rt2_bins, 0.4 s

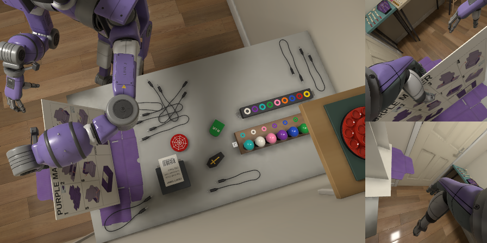R 396 -140 119, 0 0 -100, 100 0 0, 96, tips 15 -12 123, 21 106 124, 4 106 125, -13 107 122. L 551 144 238, -29 33 -90, -45 78 43, 51, tips 15 -13 124, 21 -80 126, 4 -80 125, -13 -80 121. Base. Camera 463 578 1181, -22 -9 -97, -41 91 1

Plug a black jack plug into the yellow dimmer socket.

0 128 128 128 128 128 128 0 128 128 128 128 128 128 128 128 128 128 128 128 129 127 131 128 128 128 117 128 128 128 128 128 128 128 128 128 128 128 128 128 128 128
